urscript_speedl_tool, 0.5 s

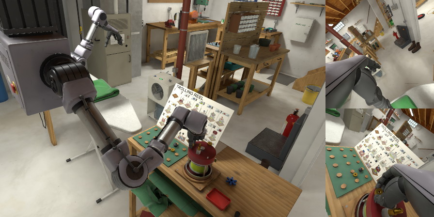R 181 645 782, -1 100 0, 31 0 95, 14, tips 13 32 124, 22 60 125, 5 63 125, -11 40 60, -27 38 55. L -309 390 1479, 0 100 0, -73 0 -68, 96, tips 15 12 123, 26 -105 124, 5 -106 125, -16 -106 122, -40 -102 103. Base. Camera 805, 4 51 86, 100 -7 0

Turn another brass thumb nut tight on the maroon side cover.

speedl(in_tool([0.001, 0.001, -0.002, 0.00, 0.00, 0.48]), a=5) # right
rq_move(254) # right
set_thumb([0.005, -0.008, 0.004]) # right
set_index([0.000, 0.003, 0.002]) # right
set_middle([0.000, 0.003, 0.002]) # right
set_ring([0.000, 0.002, -0.003]) # right
set_little([0.000, 0.002, -0.006]) # right
speedl(in_tool([0.000, 0.000, 0.000, 0.00, 0.00, 0.00]), a=5) # left
rq_move(0) # left
set_thumb([0.000, 0.000, 0.000]) # left
set_index([0.000, 0.000, 0.000]) # left
set_middle([0.000, 0.000, 0.000]) # left
set_ring([0.000, 0.000, 0.000]) # left
set_little([0.000, 0.000, 0.000]) # left
set_base([0.000, 0.000, 0.000])
